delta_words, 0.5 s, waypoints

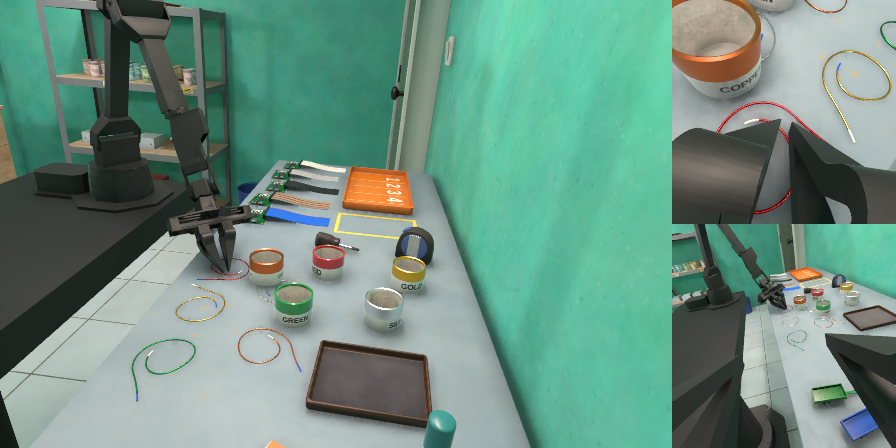R -303 186 158, 24 29 93, 97 -9 -22, 66. L -177 392 669, 37 74 -56, -84 1 -54, 8. Camera 407, 3 40 91, 100 -7 0

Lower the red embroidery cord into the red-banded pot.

R right 0 L left 1 down 2 tipaway 0 close 8
